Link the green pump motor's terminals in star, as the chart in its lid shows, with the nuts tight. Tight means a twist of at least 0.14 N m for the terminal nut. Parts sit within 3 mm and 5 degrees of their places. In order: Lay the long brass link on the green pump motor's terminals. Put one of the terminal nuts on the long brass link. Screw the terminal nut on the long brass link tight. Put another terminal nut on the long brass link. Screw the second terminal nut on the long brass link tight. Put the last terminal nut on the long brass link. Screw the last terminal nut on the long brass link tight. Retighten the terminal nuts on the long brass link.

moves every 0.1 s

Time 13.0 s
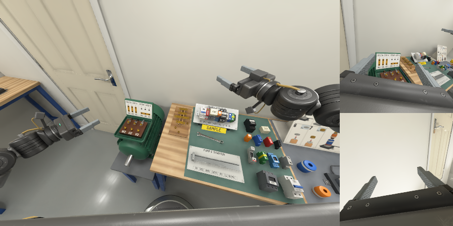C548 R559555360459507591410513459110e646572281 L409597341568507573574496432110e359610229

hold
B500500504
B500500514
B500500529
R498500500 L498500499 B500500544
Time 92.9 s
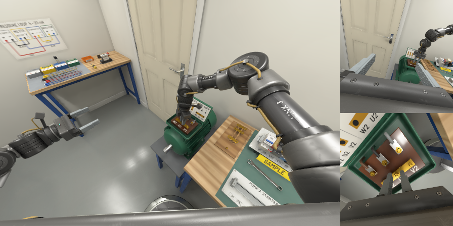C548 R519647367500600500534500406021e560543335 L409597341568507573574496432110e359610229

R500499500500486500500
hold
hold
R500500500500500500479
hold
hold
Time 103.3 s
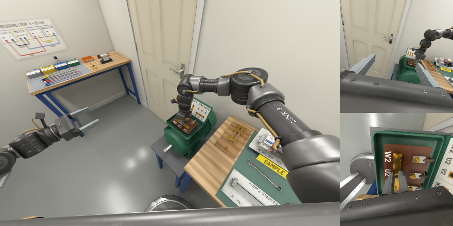C548 R519648367500600500557500582012e565555335 L409598341568507573574496432110e359610229

R500500501500561500500e500501500
R500500500500560500500e501501500
R500500500500560500500e501502500
R500500500500560500500
R500500500500549500500
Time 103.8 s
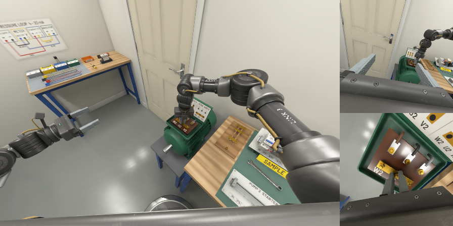C548 R519648367500600500600500496012e565556335 L409597341568507573574496432110e359610229

R500500500500527500500
hold
hold
hold
R500500500500500500510
R500500500500500500509
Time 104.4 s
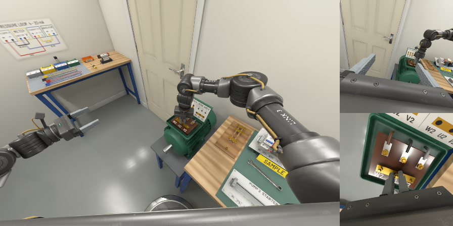C548 R519648367500600500598500482018e566558335 L409597341568507573574496432110e359610229

hold
R500500500
R500500500500487500500
R500500500500465500500
R500500500500447500500e496486501
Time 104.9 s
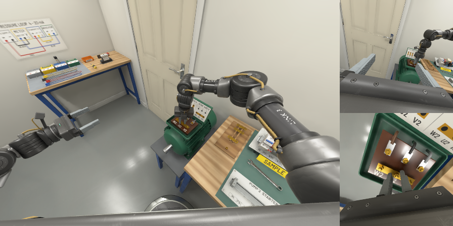C548 R519648367500600500600500500021e565557335 L409597341568507573574496432110e359610229

R500500500500439500500
R500499500500438500500
R500499499500438500500e495484501
R501500499500438500500
R501500500500438500500
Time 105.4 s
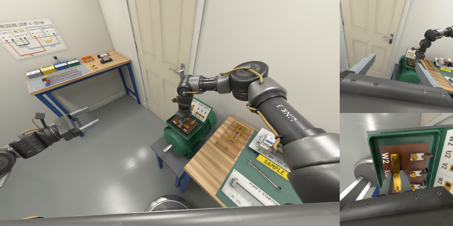C548 R519648367500600500550500586021e563549335 L409597341568507573574496432110e359610229

R500500500500438500500
R500499500500438500500
R500500500500438500500
R500500500500438500500e498495500
R500500500500438500500e500502500
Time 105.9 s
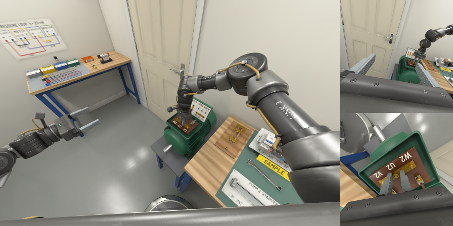C548 R519648367500600500450500587021e560544335 L409598341568507573574496432110e360610229

R501500500500438500500e504503501
R501500501500438500500e500500500
R501499500500438500500e500499500
R500500499500438500500e500500500
R499500500500437501500e500498500
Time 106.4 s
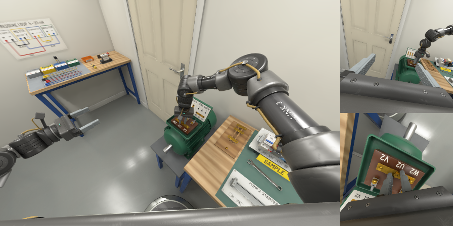C548 R519647367500600500400500500021e560545335 L409597341568507573574496432110e359610229

R500501500500438500500e499499500
R500500500500438500500e500502500
R500499500500438500500e501501500
R500499500500437501500e502500500
R501500500500438500500e500500500
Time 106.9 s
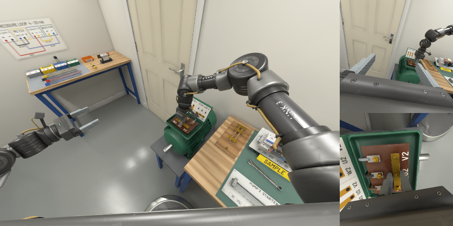C548 R519647367500600500450500414021e560544335 L409597341568507573574496432110e359610229

R500500500500438500500e502501501
R500500500500444500500
R501500500500455500500e500497500
R501500500500471500500
R500500500500486500500
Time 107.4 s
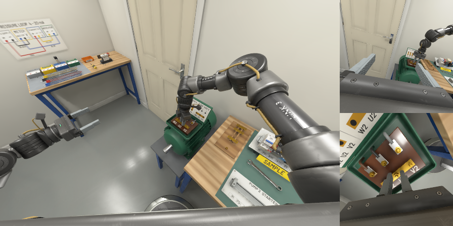C548 R519648367500600500530500405021e560544335 L409598341568507573574496432110e360610229

hold
hold
R500500500500501500479
hold
hold
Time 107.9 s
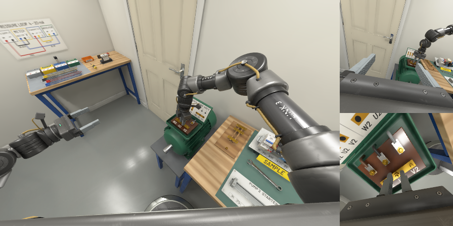C548 R519648367500600500533500406015e560544335 L409598341568507573574496432110e360610229

hold
hold
hold
R500500501500511500500
R500500501500532500500
R500500501500550500500
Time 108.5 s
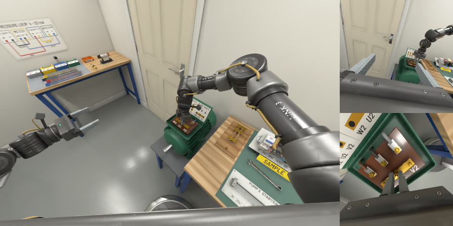C548 R519648367500600500517500401012e561545335 L409598341568507573574496432110e360610229

R500500501500556500500
R500500501500558500500
R500500501501558500500
R500500501501558500500
R500500501500557500500
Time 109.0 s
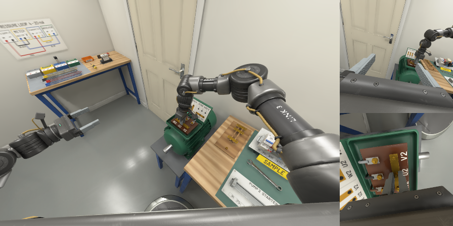C548 R519648367500600500429500430012e564552335 L409598341568507573574496432110e359610229

R500500501500558500500e503508499
R500500501500559500500
R500500501500558500500e501502500
R500500501500557500500e501499499
R500500501500558500500e499498501
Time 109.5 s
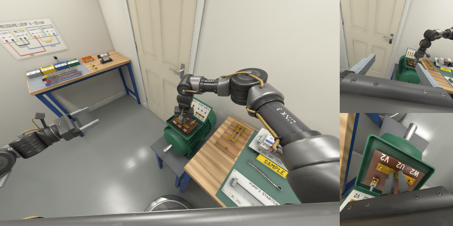C548 R519648367500600500402500518012e565555335 L409597341568507573574496432110e359610229

R500500501500558500500e500500501
R500500501500558500500e501501500
R500500501500557500500e499499501
R500500501500558500500e500500500
R500500501500558500500e498498501
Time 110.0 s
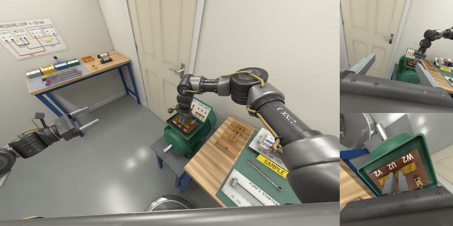C548 R519648367500600500460500591012e565555335 L409597341568507573574496432110e359610229

R500500501500558500500
R500500501500558500500e500501500
R500500501500546500500
R500500501500526500500
hold
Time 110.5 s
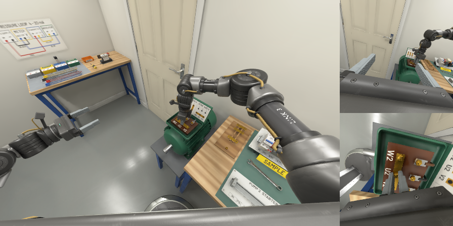C548 R519648367500600500537500593012e565556335 L409597341568507573574496432110e359610229

hold
hold
R500500501500507500500e499498500
R500500501500513500500
R500500501500512500500e499497500
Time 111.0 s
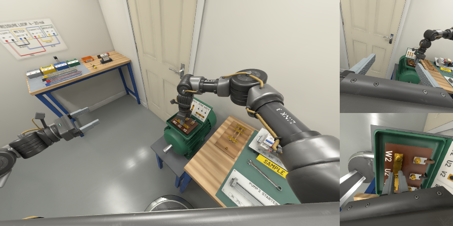C548 R519648367500600500546500589012e565556335 L409598341568507573574496432110e360610229

hold
hold
hold
R500500501500501500510
R500500501500500500509
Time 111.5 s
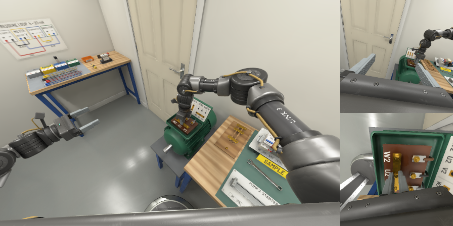C548 R519648367500600500550500586013e565555335 L409597341568507573574496432110e359610229

hold
R500500500500500500500
hold
R500496500500499500500
R501491499500497500500
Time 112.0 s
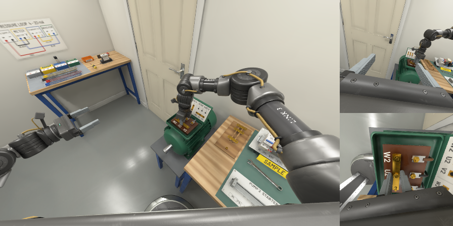C548 R519647367500600500550500587021e565555335 L409597341568507573574496432110e359610229

R505486497500493500500
R512483493500489500500e516480500
R520482488500482500500e525472499
R529482483500476500500e532471496
R538486478500470500500
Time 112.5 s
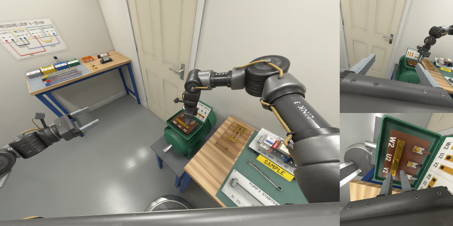C548 R528639362500600500524500597021e574545335 L409597341568507573574496432110e360610229

R545492474500465500500
R549496472500463500500
R552499469499462500500
R553499469499462500500
R553500469499462500500e549489478
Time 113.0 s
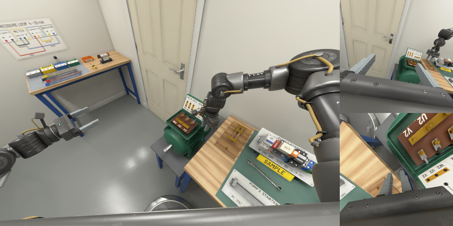C548 R552637348500600500462500593021e598539328 L409597341568507573574496432110e359610229

R553500469500462500500
R552501469500462500500
R549504471500463500500e550509469
R545507473500464500500
R539513477500467500500
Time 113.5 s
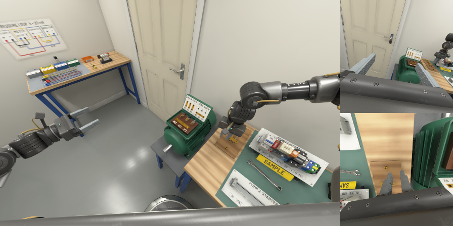C548 R576639334499600501415499553021e622539314 L409597341568507573574496432110e359610229

R531517482500471499500e526515479
R522519487499478499500e520520484
R514518492499483500500
R507515496500490500500
R502512498500494500500
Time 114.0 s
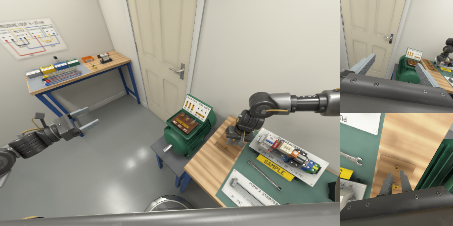C548 R584647329500600500403500525021e631546306 L409597341568507573574496432110e359610229

R500507500
R500503501500499500500
hold
R500500500
hold
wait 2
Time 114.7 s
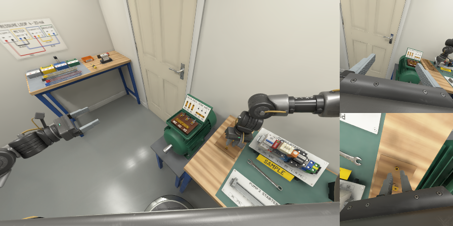C548 R584649329500600500403500523021e631548306 L409597341568507573574496432110e359610229

R499510500500511500500
R499519500500521500500
R500526500500525500500
R501524501500520500500
R500520500500512500500
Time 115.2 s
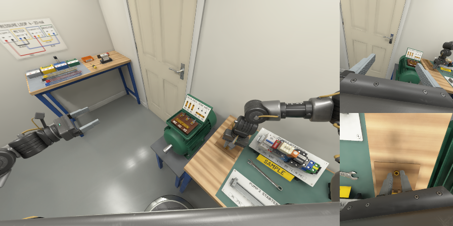C548 R584658329500600500414500551021e630554308 L409597341568507573574496432110e359610229

R500514500
hold
R500502500
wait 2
R500500500500500500479
hold
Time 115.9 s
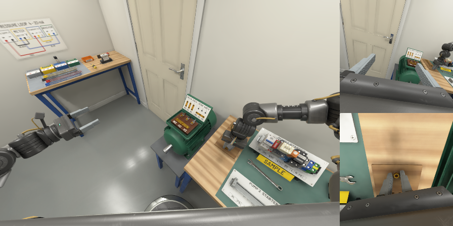C548 R584661329500600500415500552021e630556308 L409597341568507573574496432110e359610229

hold
hold
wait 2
R500495500500499500500
R500490500500497500500
R500483500500494500500
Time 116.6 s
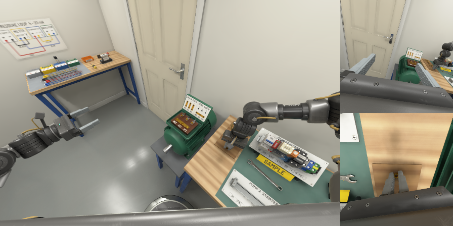C548 R584659329500600500414500551012e630555308 L409597341568507573574496432110e359610229

R499477500500491500500
R497469501500486500500e501477499
R493465503500480500500
R487465507500472500500
R481470510500467500500
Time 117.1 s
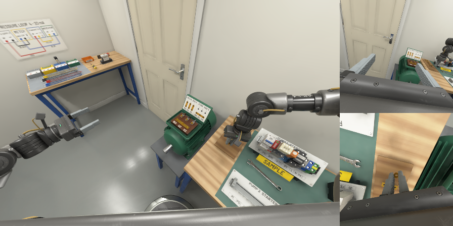C548 R582646330500600500403500525012e630546308 L409598341568507573574496432110e360610229

R473476515500461500500
R467483517500458499500e470484524
R461489520500455500500e463487527
R458494522500454500500e460490527
R456498523500454500500e456495527
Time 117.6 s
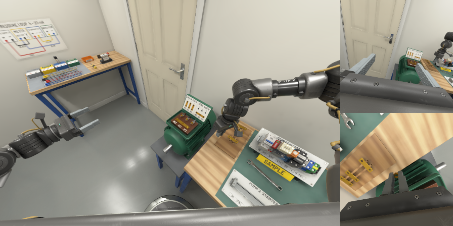C548 R566637339500600500410500456012e615538319 L409597341568507573574496432110e359610229

R456499523500454500500e455496525
R456500523500454501500e454497522
R456500523500454501500e454496519
R456501523501454501500
R456501522501454500500
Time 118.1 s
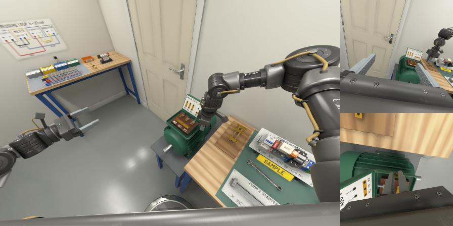C548 R544637350500600500467500406012e592537330 L409597341568507573574496432110e359610229

R461505520501457500500
R466508518500460500500
R474511514500468501500
R481510510500474500500
R489509506500483500500
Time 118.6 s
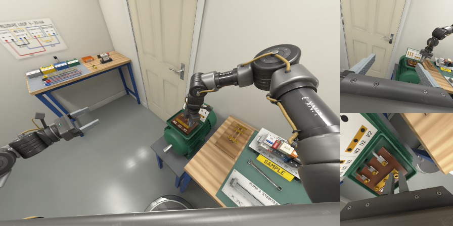C548 R528641358500600500528500404012e574538334 L409597341568507573574496432110e360610229

R495507503501489500500
R499505501
R500503500
R500501500500500500500
hold
